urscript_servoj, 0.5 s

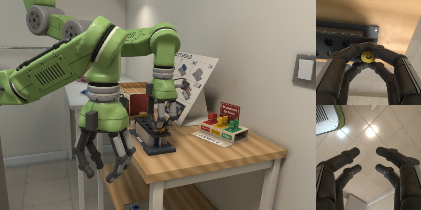R joints 11 16 2 99 109 161 111, 494 -276 74, 0 0 -100, 98 -21 0, 28, tips 18 -22 147, 18 22 147, -18 22 147, -18 -22 147. L joints -23 23 41 32 140 119 -74, 580 -11 78, 0 0 -100, 56 -83 0, 0, tips 20 2 144, 18 -4 145, -18 -3 144, -18 3 145. Torso joints 824. Base. Camera 649 -741 346, -11 96 -26, 99 12 4
servoj([0.1852, 0.2720, 0.0421, 1.7316, 1.8993, 2.8015, 1.9289]) # right
rq_move(198) # right
set_thumb([0.018, -0.022, 0.147]) # right
set_index([0.018, 0.022, 0.147]) # right
set_middle([-0.018, 0.022, 0.147]) # right
set_ring([-0.018, -0.022, 0.147]) # right
servoj([-0.3974, 0.3956, 0.7212, 0.5639, 2.4385, 2.0692, -1.2838]) # left
rq_move(255) # left
set_thumb([0.020, 0.002, 0.144]) # left
set_index([0.018, -0.004, 0.145]) # left
set_middle([-0.018, -0.003, 0.144]) # left
set_ring([-0.018, 0.003, 0.145]) # left
set_torso([0.824])
set_base([0.000, 0.000, 0.0000])

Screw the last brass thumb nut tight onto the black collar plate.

servoj([0.1859, 0.2784, 0.0305, 1.7417, 1.8841, 2.8181, 1.9131]) # right
rq_move(197) # right
set_index([0.018, 0.022, 0.146]) # right
servoj([-0.3964, 0.3711, 0.8668, 0.3862, 2.4895, 1.9814, -2.3408]) # left
set_thumb([0.018, -0.004, 0.141]) # left
set_index([0.018, 0.009, 0.138]) # left
set_middle([-0.018, 0.008, 0.138]) # left
set_ring([-0.018, -0.010, 0.139]) # left
set_torso([0.823])
set_base([0.000, 0.000, -0.0004])
